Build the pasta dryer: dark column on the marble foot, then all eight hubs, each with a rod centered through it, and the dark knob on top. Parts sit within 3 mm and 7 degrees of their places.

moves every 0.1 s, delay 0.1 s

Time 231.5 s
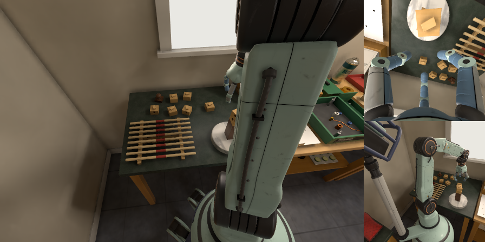C551 R557609377502600505401501510061t500461647i534519646m467519646e531509299 E448551

R494515519500518501500
R494518519499518501500
R493521518499518501500
R494524518500518500500
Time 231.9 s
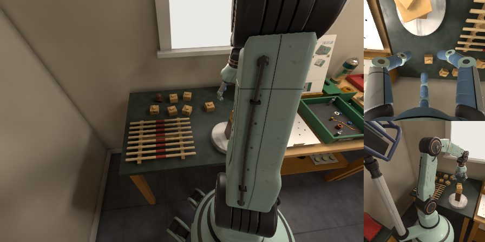C551 R554616385502600503407501537061t500461647i534519646m467519646e532512308 E448551

R494525519500518500500
R494525519500519501500
R493526519500519501500
R494525519500518501500
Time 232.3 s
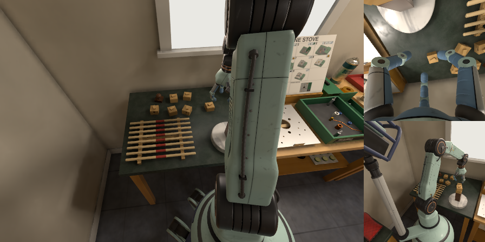C551 R551627393502600501422501562061t500461647i534519646m467519646e533517320 E448551

R494525518500518501500
R494526519500518501500
R494526519501518501500
R494526519501518501500
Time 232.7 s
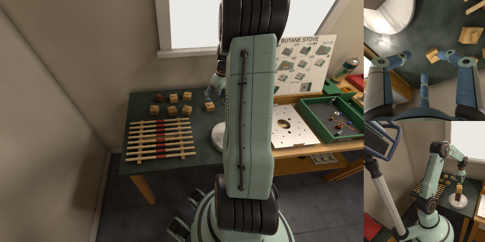C551 R549639402501600500442501581061t500461647i534519646m467519646e534525331 E448551

R494525518500518501500
R494525518500518501500
R494523517500516501500
R495519514501514501500
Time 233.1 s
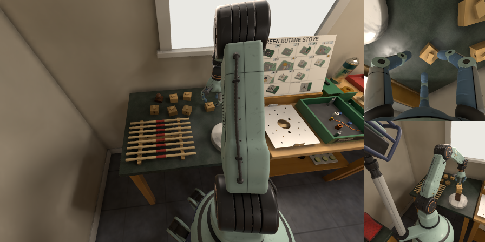C551 R546650409500600499466501594061t500461647i534519646m467519646e534534340 E448551

R497513509501510500500
R498508506500506500500
R499504503
hold
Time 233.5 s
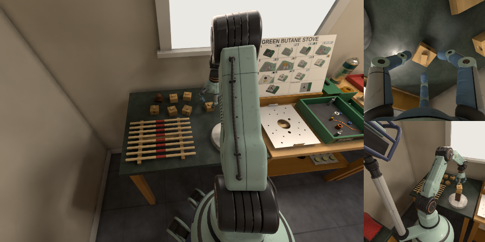C551 R545655413500600499478501598061t500461647i534519646m467519646e534539346 E448551

R500500500501500500500
hold
hold
hold
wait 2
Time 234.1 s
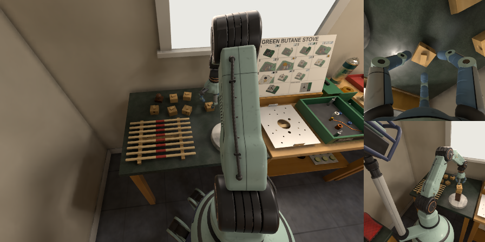C551 R545655413500600500479500598061t500461647i534519646m467519646e534540346 E448551

hold
R501505499
R501510498500501500500
R501514499
R500516499t500505500i496498500m504498500
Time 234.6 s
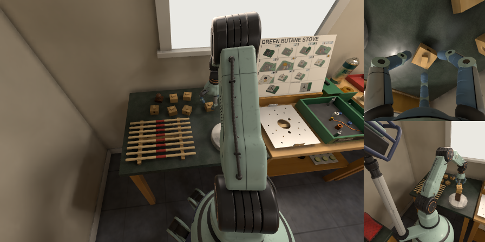C551 R545658413500600500479500598061t500461647i534519646m467519646e534540346 E448551

R500515499
R500511500
R500506500m501499500
Rt500505499i494497499m505497499
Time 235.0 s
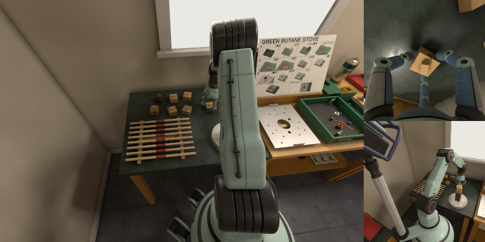C551 R545663413500600500479500598053t500466647i531518646m470517646e534543349 E448551

Rt500507498i492496498m508495498
Rt500504499i494497499m506497499
Rt500504499i493496498m507497498
hold
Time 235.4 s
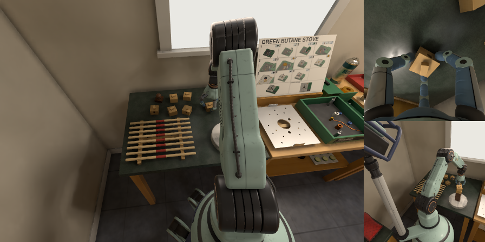C551 R545664413500600500479500598049t500469646i529516646m471516646e534544349 E448551

Ri493497498
Rt500503499
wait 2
R500493499
R501485497500499500500
R504476490500496500500
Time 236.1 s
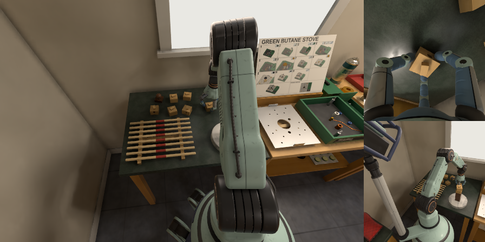C551 R545663413500600500479500598048t500470646i529516646m471516646e534543348 E448551

R507468482500493500500m507498498
R509462477499491500500
R510460474499490500500i492498498
R510460473499489500500
